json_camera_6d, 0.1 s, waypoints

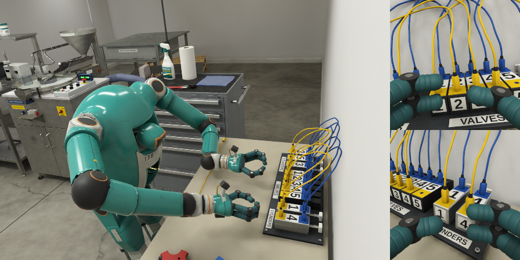R 197 236 968, 98 3 19, 17 34 -92, 22, tips 0 -20 129, 12 19 131, -12 19 130. L 275 134 1164, 93 2 -37, -31 60 -74, 23, tips 0 21 129, 12 -19 130, -12 -19 131. Base. Camera 737, -10 -90 -43
{"right": {"position": [0.197, 0.236, 0.968], "rotation": [0.093, -0.940, -0.328, 0.172, 0.340, -0.925], "gripper": 0.022, "thumb": [0.000, -0.020, 0.129], "index": [0.012, 0.019, 0.131], "middle": [-0.012, 0.019, 0.130]}, "left": {"position": [0.275, 0.134, 1.164], "rotation": [-0.206, -0.800, -0.564, -0.306, 0.600, -0.739], "gripper": 0.023, "thumb": [0.000, 0.021, 0.129], "index": [0.012, -0.019, 0.130], "middle": [-0.012, -0.019, 0.131]}, "base": [0.000, 0.000, 0.000]}

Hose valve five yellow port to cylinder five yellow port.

{"right": {"position": [0.151, 0.222, 0.987], "rotation": [0.220, -0.939, -0.264, 0.409, 0.335, -0.849], "gripper": 0.023, "thumb": [0.000, -0.021, 0.129], "index": [0.012, 0.019, 0.131], "middle": [-0.012, 0.019, 0.130]}, "left": {"position": [0.264, 0.096, 1.233], "rotation": [-0.418, -0.669, -0.615, -0.434, 0.742, -0.512], "gripper": 0.023, "thumb": [0.000, 0.021, 0.129], "index": [0.012, -0.019, 0.130], "middle": [-0.012, -0.019, 0.131]}, "base": [0.000, 0.001, 0.000]}
